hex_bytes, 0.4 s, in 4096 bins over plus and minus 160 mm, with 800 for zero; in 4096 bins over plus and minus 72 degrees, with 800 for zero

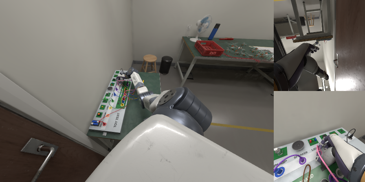R -188 637 660, -42 86 -30, -62 -3 79, 1, tips 18 35 106, 20 56 108, 7 45 63, -10 43 56, -22 42 51. L -194 695 -282, -45 -70 55, -29 -47 -83, 96, tips 15 12 123, 21 -106 124, 4 -106 125, -13 -107 122, -28 -104 102. Base. Head -55 48. Camera 1430, 0 75 66, 100 0 0

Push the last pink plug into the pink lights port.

7DD7FE81F800800800FE78098437D38097C57D4800800800800800800800800800800800800800800800000800800800800800800800800800800800800800800800800800800800800
